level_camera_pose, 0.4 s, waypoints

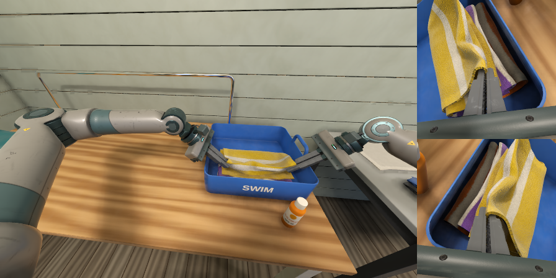R 310 404 363, -67 74 12, -17 -31 94, 3. L 66 404 387, 68 74 -1, -34 31 -89, 3. Base. Head 6 36. Camera 506, 0 59 81, 100 0 0
R578601341433574512483469594003 L517601347568574499466531411003 B500500500 E500500

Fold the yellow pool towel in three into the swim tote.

R578602340433573511476464590000 L516602345568573499459537416000 E499501
